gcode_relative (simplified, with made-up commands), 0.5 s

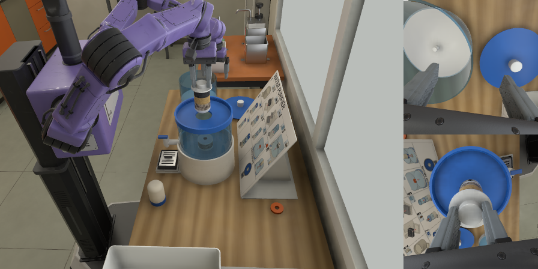R 428 -35 363, 0 -1 -100, -99 13 0, 35. L 510 375 165, 0 0 -100, 92 -38 0, 94. Base. Camera 394 -883 850, 2 77 -63, 100 -7 -5

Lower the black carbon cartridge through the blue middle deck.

T1 G91 G1 X0.3 Y1.4 Z-2.0 A0.0 B0.0 C0.0 S25.2
